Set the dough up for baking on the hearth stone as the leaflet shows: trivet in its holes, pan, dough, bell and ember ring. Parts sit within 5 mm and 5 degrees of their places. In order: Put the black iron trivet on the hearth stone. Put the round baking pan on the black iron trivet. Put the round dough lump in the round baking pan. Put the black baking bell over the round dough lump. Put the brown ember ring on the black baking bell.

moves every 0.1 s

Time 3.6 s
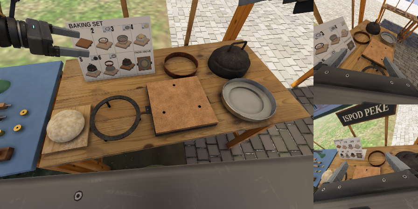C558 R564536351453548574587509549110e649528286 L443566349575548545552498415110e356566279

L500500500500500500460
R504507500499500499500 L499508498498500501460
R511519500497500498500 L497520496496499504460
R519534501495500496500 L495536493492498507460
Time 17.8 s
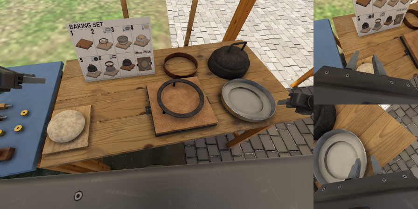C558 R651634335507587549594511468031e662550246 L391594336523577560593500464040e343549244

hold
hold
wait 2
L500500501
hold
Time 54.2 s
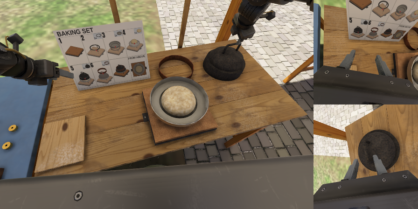C558 R603601412529584547528539412044e608527326 L412597342510583555599488500060e353527269

L464493491507518506500
L466494491507517505500
L472495492506515504500
L477496494504512503500
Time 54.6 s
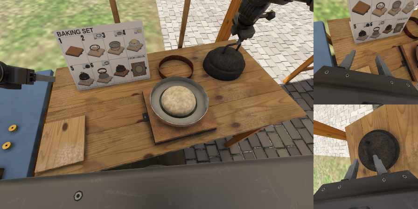C558 R603601412529584547528539412044e608527326 L398594338518579559597496476060e345538249

L484496496503509503500
L490498497502505502500
hold
L498500499500501500500
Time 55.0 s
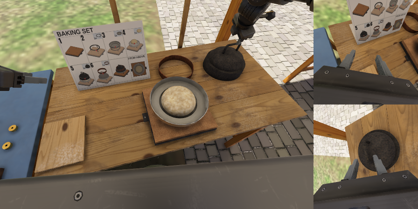C558 R603601412529584547528539412044e608527326 L392593336522577560594500465060e343541243

hold
hold
hold
R504509504
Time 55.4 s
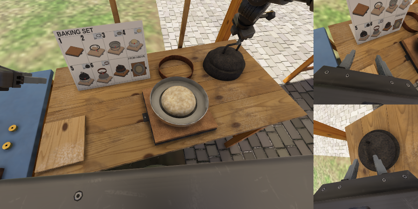C558 R603601412529584547528539412044e608527326 L392593336522577560594500465060e343542243

R508517509499501500500
R510524512
R509524513e493523508
R509524513e494525507
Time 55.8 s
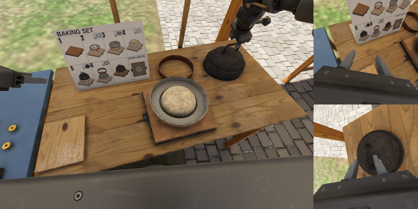C558 R607609416529584545528538412044e605533329 L392593336522577560594500465060e343542243

R509523512
R508521511
R506518509501500499500
R503510506
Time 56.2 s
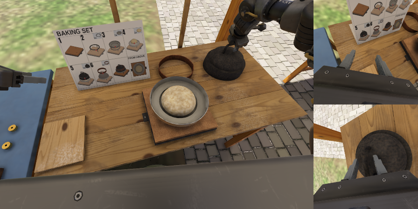C558 R610618421529584546528538412044e601541331 L392593336522577560594500465060e343541243

hold
R500500500
R500500499500500500460
R500500500500500500460
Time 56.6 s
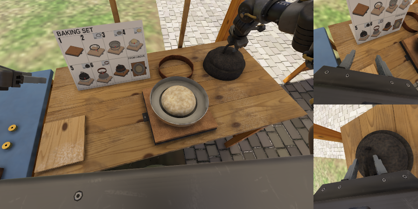C558 R610618421530584546528538412044e601542332 L392593336522577560594500465060e343541243

R500500500500500500460
R500500500500500500462
hold
hold
